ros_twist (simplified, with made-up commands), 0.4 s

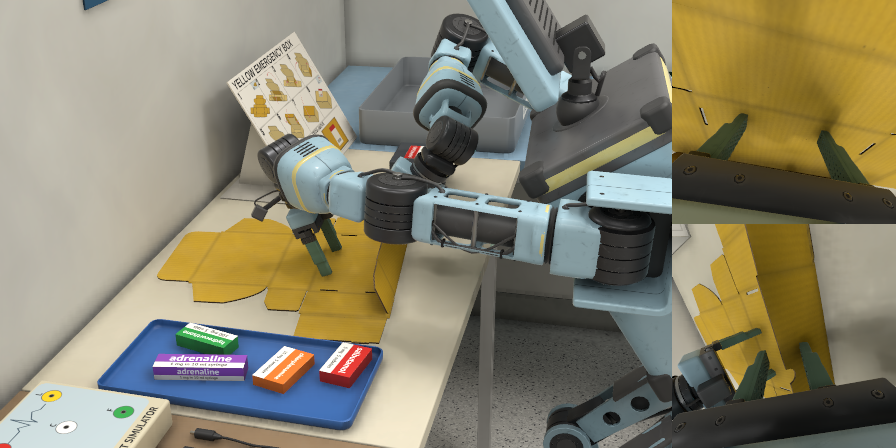R 467 -37 919, 56 0 -83, -83 -1 -56, 40. L 570 5 867, -37 -2 -93, 5 -100 0, 90. Base. Camera 152 1564 1690, 23 -88 -42, -97 -23 -4

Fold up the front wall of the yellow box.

right_twist: {linear: {x: 0.038, y: 0.000, z: -0.066}, angular: {x: 0.01, y: -0.12, z: -0.01}}
right_gripper: {position: 0.040}
left_twist: {linear: {x: 0.000, y: 0.000, z: 0.000}, angular: {x: 0.00, y: 0.00, z: 0.00}}
left_gripper: {position: 0.090}
cmd_vel: {linear: {x: 0.000, y: 0.000}, angular: {z: 0.000}}
